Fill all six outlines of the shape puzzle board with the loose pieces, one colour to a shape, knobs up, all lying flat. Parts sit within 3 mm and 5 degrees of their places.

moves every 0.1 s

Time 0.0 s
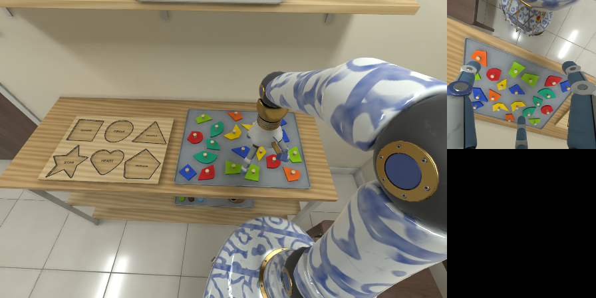C555 R526633337500600501402500519142t500418647i571541647m429541647e539530267

hold
B500502501
B502508502
B504516504
B505524505
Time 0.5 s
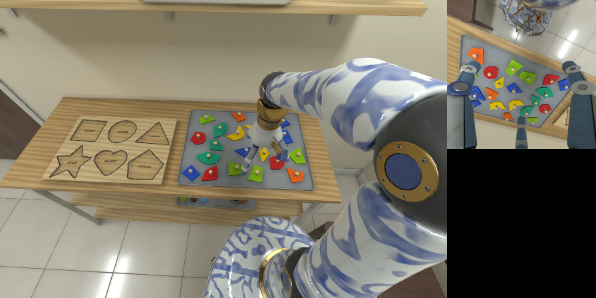C555 R526633337500600501402500519142t500418647i571541647m429541647e539530267

B507531507
B508537509
B509543511
B510548512
B512553513
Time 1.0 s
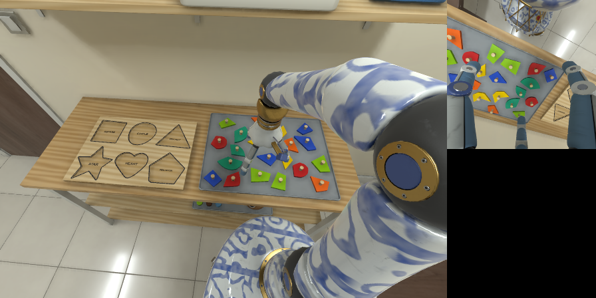C555 R526633337500600501402500519142t500418647i571541647m429541647e542530266

B513557514
B513559514
B512560515
B512560515
B513560515
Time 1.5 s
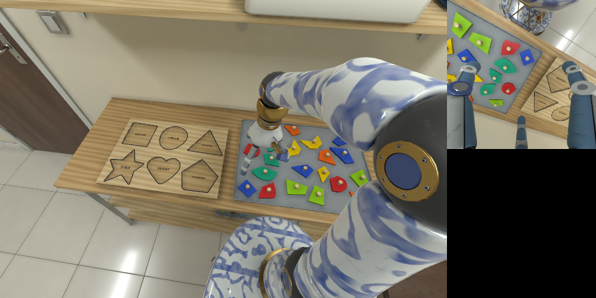C555 R526633337500600501402500519142t500418647i571541647m429541647e542530266

B513559514
B512556513
B511551512
B510546512
B509541510
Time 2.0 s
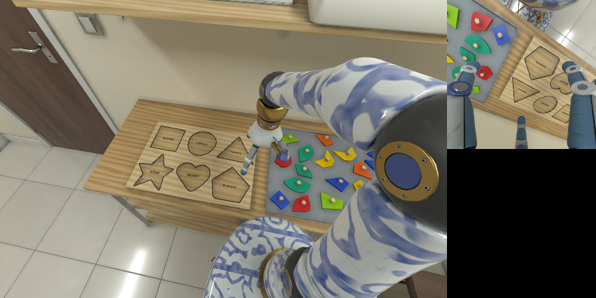C555 R526633337500600501402500519142t500418647i571541647m429541647e539530267

B507535509
B506527507
B504519505
B503512503
hold
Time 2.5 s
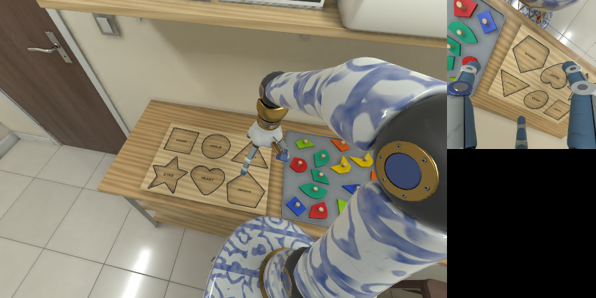C555 R526633337500600501402500519142t500418647i571541647m429541647e540530267

hold
hold
hold
R498500500500501500500
R489501502500504500500t500506500i495497500m505497500
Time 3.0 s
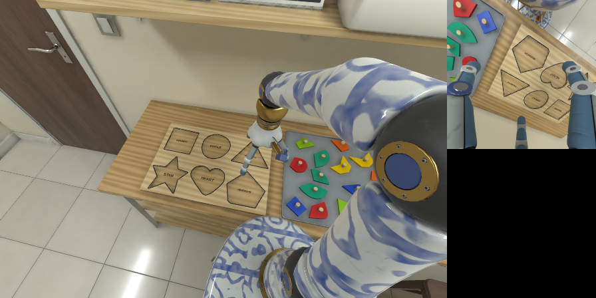C555 R525633337500600501402500520142t500418647i571541647m429541647e539530267

R477503504499508500500t500511500i491495500m509495500
R462505507499514500500t500503501i496498502m504498502
R450507509500519500500t500499499i500500499m500500499
R443508510500521500500t500501499i498499499m502499499
R441508510500522500500i498499499m502499499
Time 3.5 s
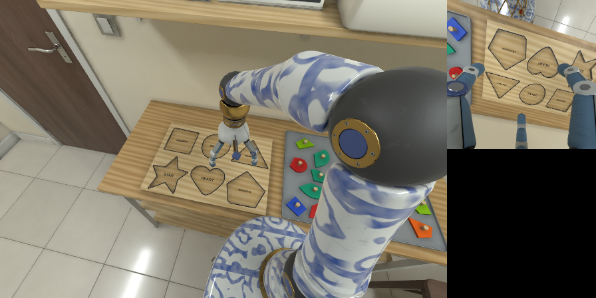C555 R501637341501600500413501549131t500426646i563537647m437537647e534533277

R441508510501522500500t500504500i497498499m503498499
R440508510501522501500t500504501i496498501m504498501
R439507510501523501500t500501500i499499500m501499500
R440508510500523501500t500501501i497498501m503498501
R441508510501522501500t500504501i493496501m507496501
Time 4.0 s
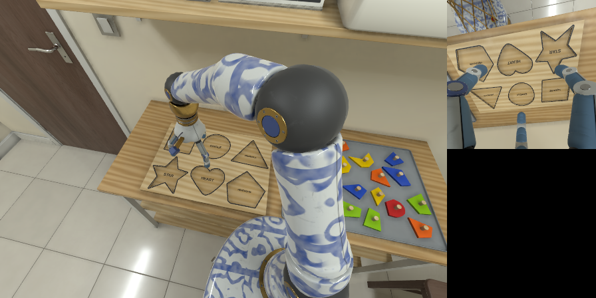C555 R470641346501600499440501580123t500429647i560534647m440534647e519541290

R444507510501520501500t500500499i501501500m499501500
R454505508501517501500t500499499i503502499m497502499
R467504506501512501500
R483502503501506501500
hold
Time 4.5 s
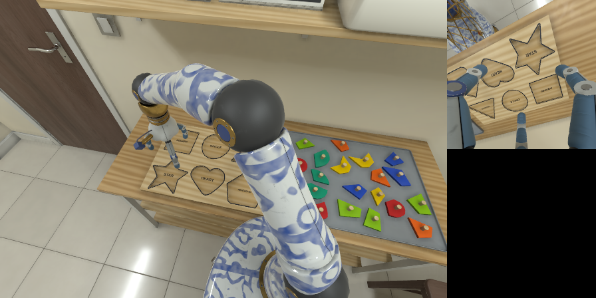C555 R452643349500600500460500591125t500429646i561535647m439535647e506550296

hold
R500500500500500500500
hold
hold
R513500498500498500500t500505500i498498500m502499500
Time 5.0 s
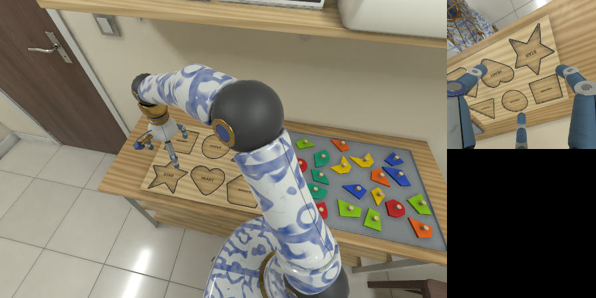C555 R452643349500600500460500591125t500429646i561535647m439535647e506550296

R528500495500496501500t500510500i493496500m507496500
R544501492500493501500t500513500i490494500m510494500
R555502490500491500500t500509500i490494500m510494500
R562502489499490499500t500505500i490494500m510494500
R564502488499489499500t500503500i489494500m510494500
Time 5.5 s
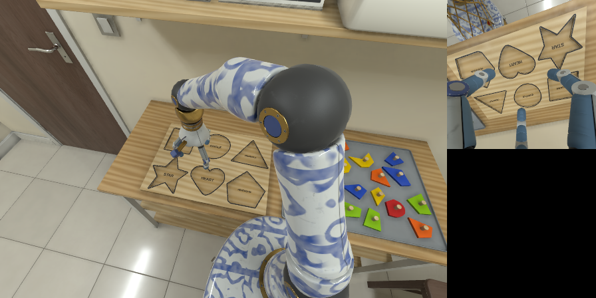C555 R475644345499600500448499586098t500443647i549528647m451529647e520541290

R564502488500489500500t500504500i489494500m510494500
R565503487500489500500t500506500i490494500m510494500
R565503487499489499500t500508500i496498500m504498500
R564503487499489499500t500508500i496498500m504498500
R564502487499489499500t500510500
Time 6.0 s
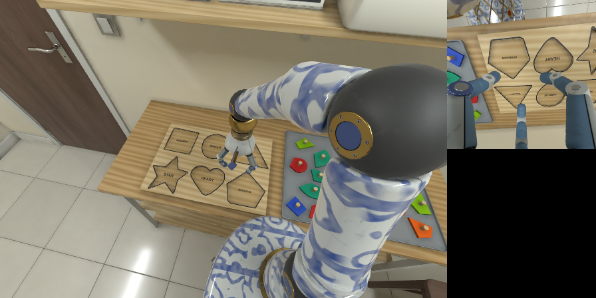C555 R513646338499600501430499572073t500453647i537522647m462522647e534533278

R563502486500490499500t500502500i494497499m506497499
R564503485500490499500t500501500i499499500m502499500
R564503485499489500500t500501500i499499500
R564502485499489500500t500506499i496497499m504497499
R563502485500489499500t500502500i501501500m499500500
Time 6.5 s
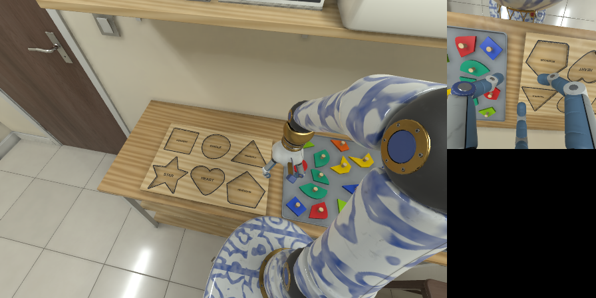C555 R547648330498600500418499557063t500459646i533519646m467519646e542531270

R563502484500489499500t500501500
R564503484500489499500
R564503483500490499500
R563503483500490499500
R563503482500489499500
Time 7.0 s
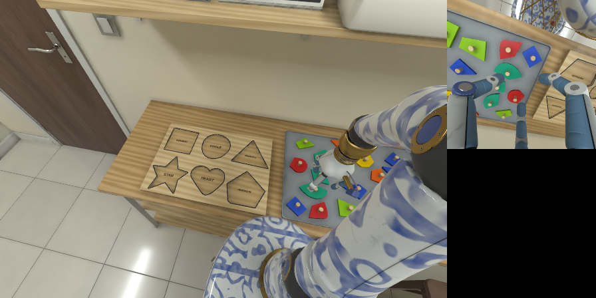C555 R580649321499600501408498539066t500459646i535521646m464520646e549531269

R564503482499489499500
R564502481500489499500
R563502481500489499500
R562503480500489498500
R559503481500490498500e526510512
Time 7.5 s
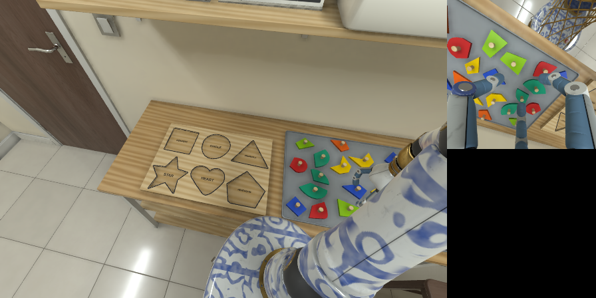C555 R613651310499600500402499520067t500459646i535521646m464520646e561535275

R549502484500492499500
R537501488500494499500
R520501494
R507500498
hold
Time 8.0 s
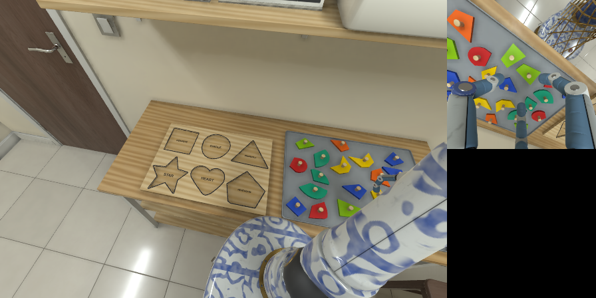C555 R626652306500600500401500513067t500459646i535521646m464520646e569538277

hold
R510504502500506500500t500502500i498499500m502499500
R521508505500513500500t500508500i493496500m507496500
R535513507499521500500t500512500i490494500m510494500
R545517509499528499500t500512500i490494500m510494500
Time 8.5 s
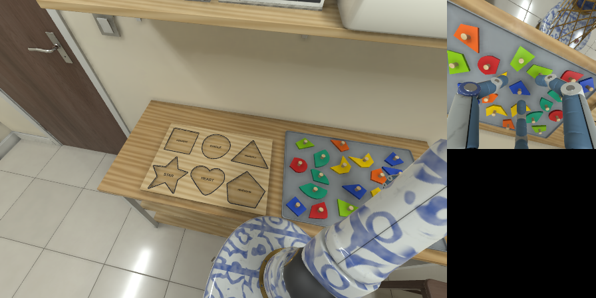C555 R637656308499600499406500535049t500468646i528517646m471516646e576542282

R551520510500532499500t500512500i490494500m510494500
R554521510500534499500t500501500i499499500m502499500
R555521510500534499500t500504499i494496498m506497498
R555521510500534499500t500504500i497498500m503498500
R556520510500535499500t500504500
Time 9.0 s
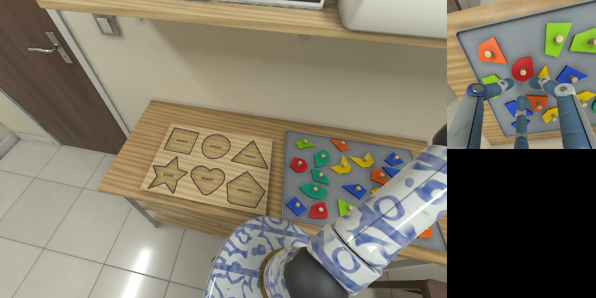C555 R665667314499600499444500583031t500477646i520512646m479512646e595563294

R554520510500534499500t500503501i498499501m502499501
R549519509501530498500t500502499i496498499m504498499
R541518507501525498500t500501500i499499500m502499500
R526518505501516499500
R513518503500508499500
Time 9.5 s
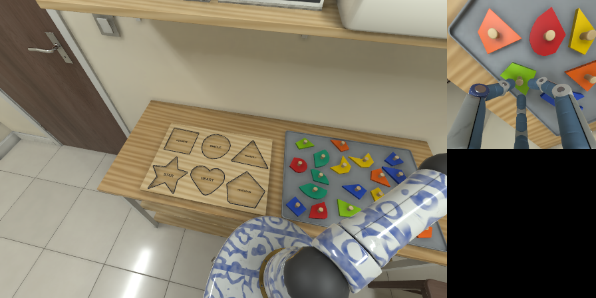C555 R685677317499600500484500599026t500479646i518510646m482510646e610590295

R505511502500504499500
R502504501
hold
hold
R499505498
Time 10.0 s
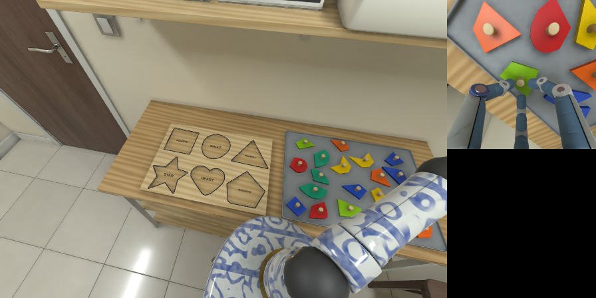C555 R686679318500600500487500599026t500479646i519510646m482510646e612594295

R499512496t500502500i498499500m501499500
R500515497t500503499i497498499m504498499
R500513499t500501500i499500500m502499500
R500507500t500504500i496498500m504498500e499505503
R500502500
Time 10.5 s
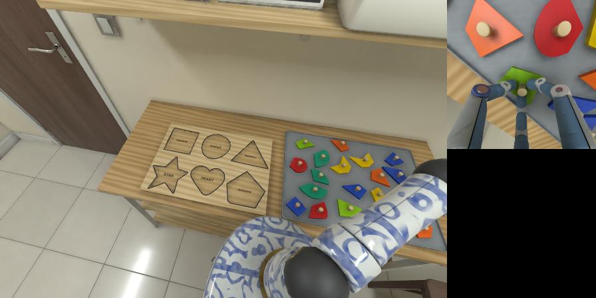C555 R686685316500600500487500599019t500483646i516509646m485508646e612596295

Rt500504500m504498500
Rt500504500i496498500m504498500
Rt500504500i496498500m504498500
Rt500504500i496498500m504498500
Rt500500499i499500500m501500500
Rt500503498i495497497m505497497
Rt500506497i491495495m509495495
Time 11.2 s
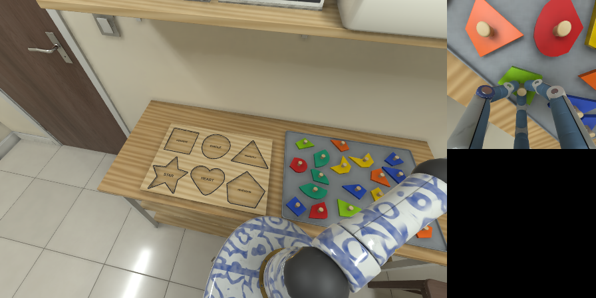C555 R686685317500600500487500599011t500487646i512507647m489506647e612597295

R500498500t500508496i489494493m511494493
R500488500i490494494m510494494
R498476501
R490469504501498500500
R480470507500496500500
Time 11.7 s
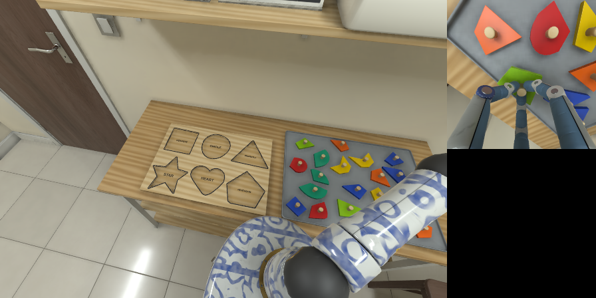C555 R684677317500600500486500599008t500488646i511506646m490505646e609590296

R464480513500493500500
R450492519500490500500
R442498521500489500500
R441500522499489501500e462468515
R440500522499489501500e463473513
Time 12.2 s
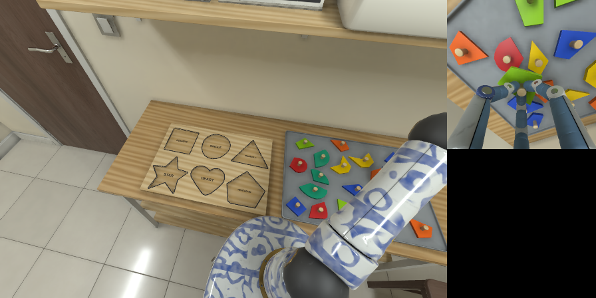C555 R659672327501600501469500595008t500488646i511506646m490505646e592569303

R440500522499488501500e464476510
R440500522500488501500e465478507
R440501522500488501500
R440501522500489501500
R441500522499489501500
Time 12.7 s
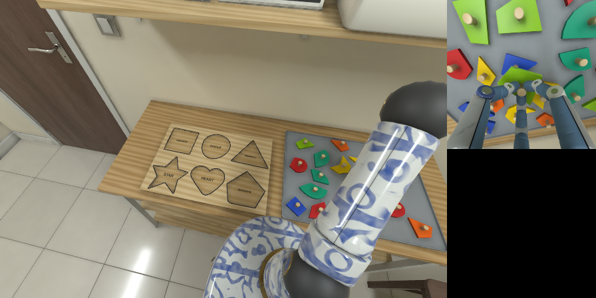C555 R627672339500600501449500586008t500488646i511506646m490505646e573557306

R441500522499488500500
R440500523500488500500
R440500522500489501500
R441500522500489501500e469495504
R441500523500488501500
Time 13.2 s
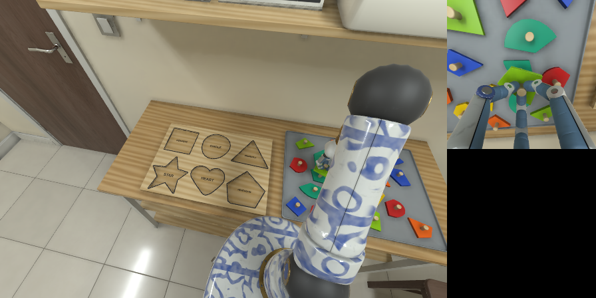C555 R595672350501600500432500573008t500488646i511506646m490505646e556551308

R440501522500488501500
R441500522500489500500
R441500522500489500500
R440500523500488501500
R441501523500488501500e471505506
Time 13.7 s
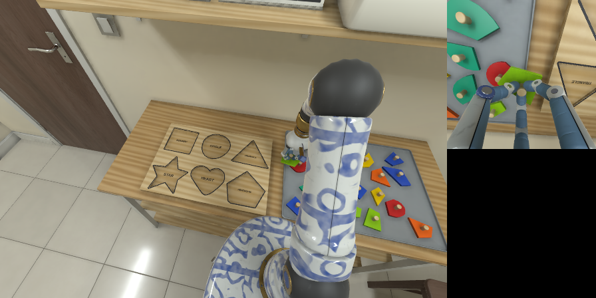C555 R566672361501600500419500559008t500488646i511506646m490505646e542551310

R441501522500488500500
R440500522500488500500
R441500522500489501500
R442501523500489501500
R441500523501489500500
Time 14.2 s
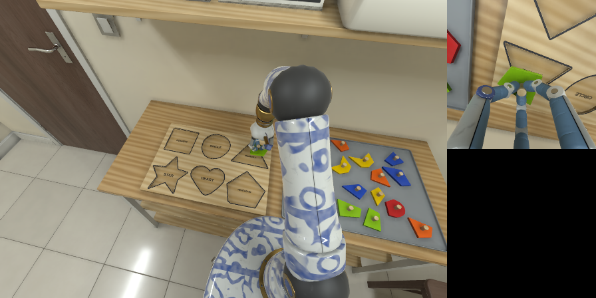C555 R531673374500600499408500538008t500488646i511506646m490505646e527556313

R441500522501488500500
R440501522500488501500e473520508
R441501523500488501500
R441501523501488500500
R442500522501489500500
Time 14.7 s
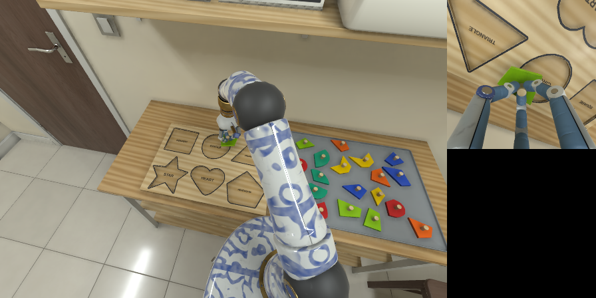C555 R499673386501600500401501517008t500488646i511506646m490505646e513568318

R448500520501490501500
R457501516500492501500
R475500509500495501500
R492500503
hold
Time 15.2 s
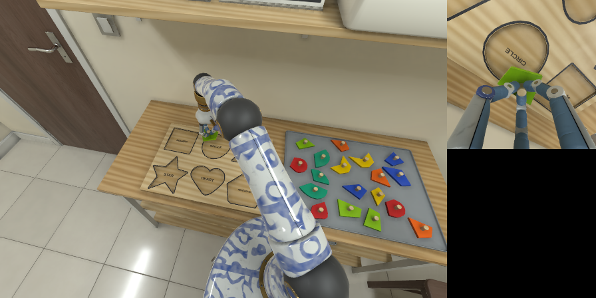C555 R481673392500600499400500505008t500488646i511506646m490505646e506580322

hold
R500500501501500500500
hold
B500503500
R501499499 B501511500
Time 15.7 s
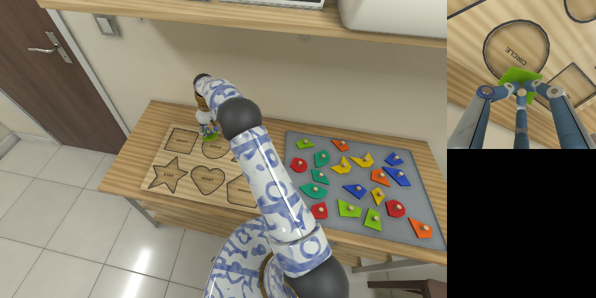C555 R480673393500600500400500505008t500488646i511506646m490505646e506580322

B501523500
B501534501
B502540501
B502540500
B502536500
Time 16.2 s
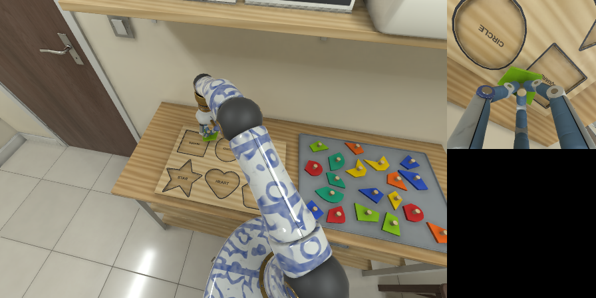C555 R481673392500600500400500505008t500488646i511506646m490505646e506579321

B501528500
Rm508494495 B501517501
hold
hold
hold
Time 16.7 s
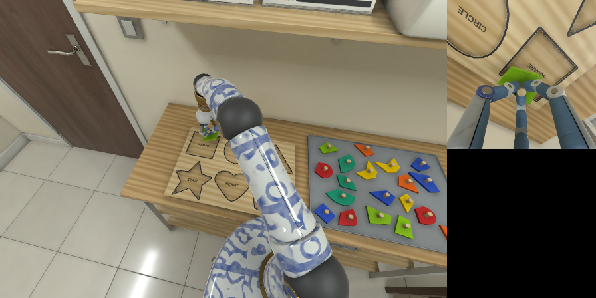C555 R481673393500600500400500505008t500488646i511506646m490505646e506579322

hold
hold
hold
R500507500500501500500
R500515500
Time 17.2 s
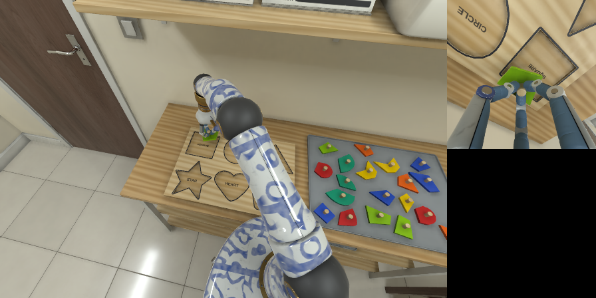C555 R481674393500600500400500506008t500488646i511506646m490505646e506580322

R500517500500501500500
R500514500500501500500
R500511499
R501510500
R501506501
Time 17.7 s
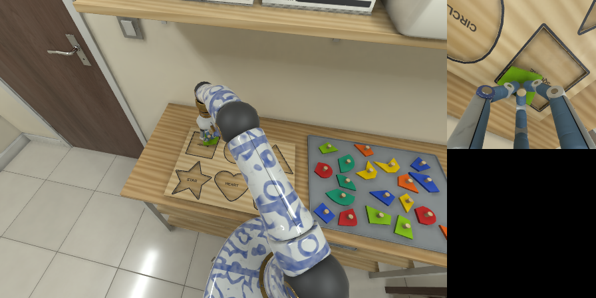C555 R481681392500600500400500507008t500488646i511506646m490505646e505584323

R502503502
R502502501
R501502500
hold
hold
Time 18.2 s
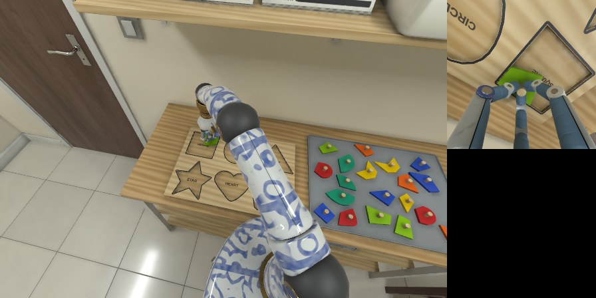C555 R481683393500600500400500507008t500488646i511506646m490505646e506585324

hold
Rt500504499i495497498m505497498
R500500500t500501500i499500500m501500500
Rt500499500i501500500m499500500
R501501500t500498499i501501499m499501499
Rt500498499i502501499m498501499
Rt500497500i502501500m497501500
R500500500t500498500i502501500m497501500
Ri502501500
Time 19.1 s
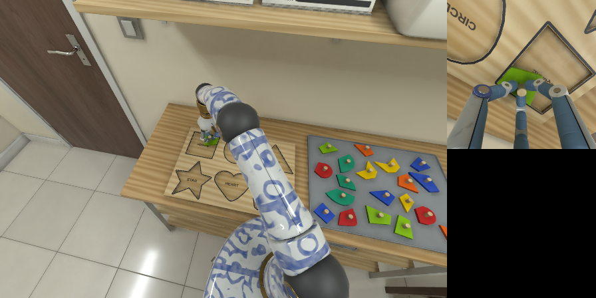C555 R481683393500600500400500507015t500484646i514507646m487507645e506585324

R501494500500501500500t500496501i505503501m495503501
R502482500t500495501m495503501
R511476499500503500500m496503501
R525479497500506500500
R542487496500510500500
